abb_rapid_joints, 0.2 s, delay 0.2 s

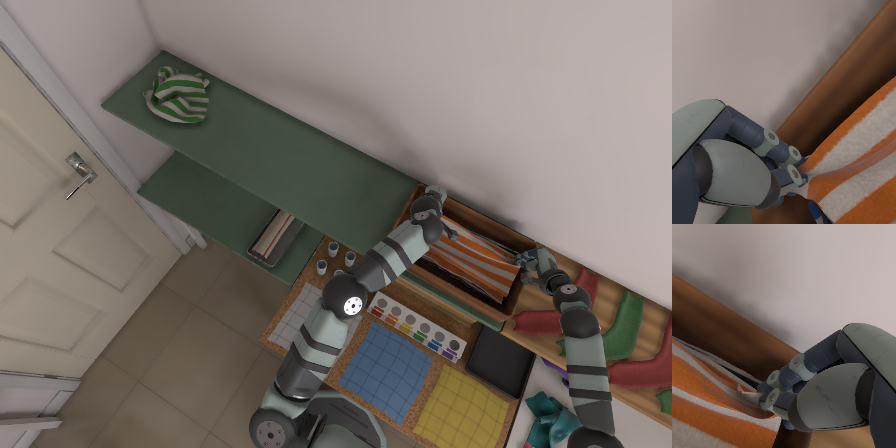R joints 123 23 60 63 39 -17 -28, 696 -119 508, 11 41 -90, 99 -1 12, 0, tips 13 38 104, 18 42 106, 3 38 105, -10 38 102. L joints 122 6 53 41 54 -19 -44, 716 142 503, 10 0 -99, -99 0 -10, 0, tips 12 -39 103, 19 -42 105, 3 -37 104, -11 -38 102. Torso joints 838. Base. Camera 138 175 1431, 39 16 -91, 50 -86 6
T_ROB_R: MoveAbsJ [122.9,23.3,59.9,63.1,39.0,-17.0,-27.6], vmax, fine, tool0;
T_ROB_R: g_MoveTo 0.0;
T_ROB_R: Set_thumb [13.2,38.1,103.7];
T_ROB_R: Set_index [18.5,42.5,105.6];
T_ROB_R: Set_middle [3.1,38.4,104.8];
T_ROB_R: Set_ring [-10.5,38.5,102.4];
T_ROB_L: MoveAbsJ [121.6,5.6,52.6,41.2,54.2,-19.2,-44.1], vmax, fine, tool0;
T_ROB_L: g_MoveTo 0.0;
T_ROB_L: Set_thumb [12.4,-38.8,103.1];
T_ROB_L: Set_index [18.6,-41.9,105.5];
T_ROB_L: Set_middle [3.1,-36.8,104.0];
T_ROB_L: Set_ring [-10.9,-38.4,101.6];
Set_torso [838.4];
Set_base [0.0,0.0,0.0];

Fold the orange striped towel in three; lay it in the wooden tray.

T_ROB_R: MoveAbsJ [123.8,21.3,60.6,63.6,44.6,-12.1,-18.2], vmax, fine, tool0;
T_ROB_R: Set_thumb [16.8,66.1,87.4];
T_ROB_R: Set_index [14.8,20.6,94.3];
T_ROB_R: Set_middle [4.3,30.4,99.5];
T_ROB_L: Set_thumb [16.8,-65.0,87.9];
T_ROB_L: Set_index [14.7,-21.4,94.7];
T_ROB_L: Set_middle [4.7,-29.8,100.0];
T_ROB_L: Set_ring [-10.9,-38.9,101.6];
